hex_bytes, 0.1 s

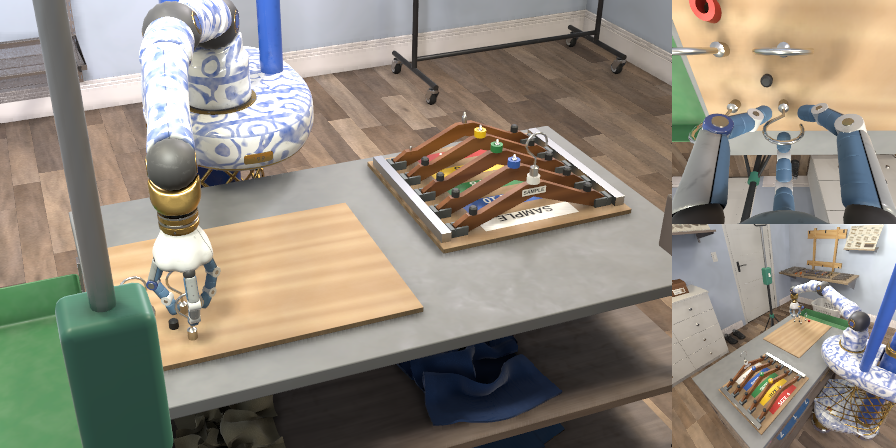R -245 852 1196, 0 100 1, 98 0 -18, 34, tips 0 -24 147, 23 13 146, -21 12 147. Base. Camera 921, -1 51 86, 100 2 0

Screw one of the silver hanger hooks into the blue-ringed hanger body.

80180188D800800800D228008158007E77F48008117F6801800800800
